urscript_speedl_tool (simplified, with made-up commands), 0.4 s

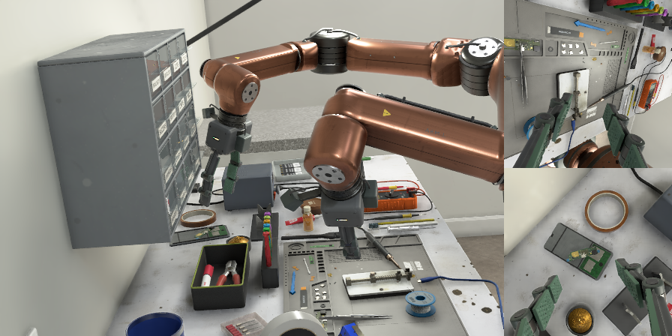R -125 476 1405, -28 94 19, 56 0 83, 83. L 134 447 1021, 16 76 64, 18 -65 73, 50. Camera 592, -3 29 96, 100 9 0

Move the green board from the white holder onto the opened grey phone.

halt
